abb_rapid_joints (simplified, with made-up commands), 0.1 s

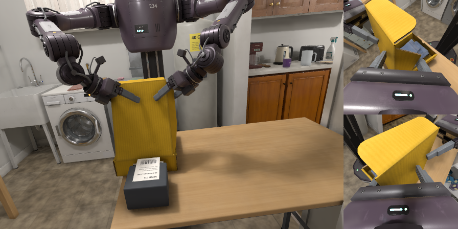R joints 82 37 -103 72 -63 52 -11, 484 -100 248, -38 70 -60, 71 64 29, 83. L joints 90 32 -119 79 -31 52 15, 488 29 249, -35 -72 -59, -73 61 -32, 79. Torso joints 884. Base. Camera 1169 -1 436, -93 7 -35, 10 99 -8
T_ROB_R: MoveAbsJ [81.9,37.5,-102.8,71.8,-62.8,51.6,-11.4], v10, fine, tool0;
T_ROB_R: g_MoveTo 83.3;
T_ROB_L: MoveAbsJ [89.8,32.2,-118.6,79.0,-31.4,52.3,15.2], v10, fine, tool0;
T_ROB_L: g_MoveTo 78.8;
Set_torso [883.5];
Set_base [0.0,0.0,0.0];

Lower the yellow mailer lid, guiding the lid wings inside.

T_ROB_R: MoveAbsJ [82.2,37.0,-103.2,71.5,-62.9,51.8,-12.0], v20, fine, tool0;
T_ROB_R: g_MoveTo 82.8;
T_ROB_L: MoveAbsJ [90.3,31.2,-119.4,78.8,-32.0,53.0,14.5], v40, fine, tool0;
T_ROB_L: g_MoveTo 82.8;
Set_base [0.0,-0.1,0.0];
